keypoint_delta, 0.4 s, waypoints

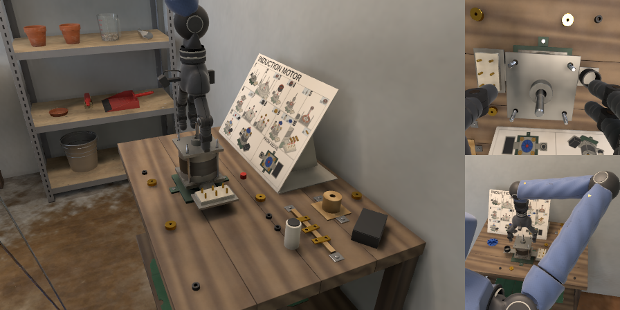R -89 384 843, 0 100 -1, -39 1 92, 116, tips 0 -70 177, 15 69 178, -15 69 178. Base. Camera 542, 0 47 88, 100 0 0

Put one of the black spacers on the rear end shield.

R473449511499501536501500466t500514500i500481500m500479500 B500500500
